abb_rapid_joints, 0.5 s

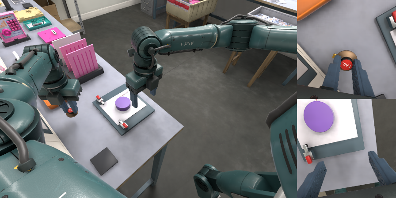R joints 69 12 -77 84 -111 95 -111, 463 -2 898, -1 1 -100, -1 -100 -1, 74. L joints 87 19 -111 47 103 -72 -18, 612 202 870, 0 -1 -100, -70 -72 1, 20. Torso joints 418. Base. Camera 198 254 1328, 45 -47 -76, -69 -72 4
T_ROB_R: MoveAbsJ [68.6,12.0,-77.1,83.8,-111.1,95.4,-111.1], vmax, fine, tool0;
T_ROB_R: g_MoveTo 73.7;
T_ROB_L: MoveAbsJ [86.5,19.4,-110.6,47.4,103.0,-71.8,-17.7], vmax, fine, tool0;
T_ROB_L: g_MoveTo 20.3;
Set_torso [417.6];
Set_base [0.0,0.0,0.0];

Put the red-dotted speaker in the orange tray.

T_ROB_R: MoveAbsJ [68.6,12.1,-77.1,83.8,-111.1,95.3,-111.2], vmax, fine, tool0;
T_ROB_L: MoveAbsJ [87.5,25.6,-111.0,54.7,101.4,-70.8,-13.7], vmax, fine, tool0;
T_ROB_L: g_MoveTo 0.1;
Set_base [2.8,0.6,-2.6];
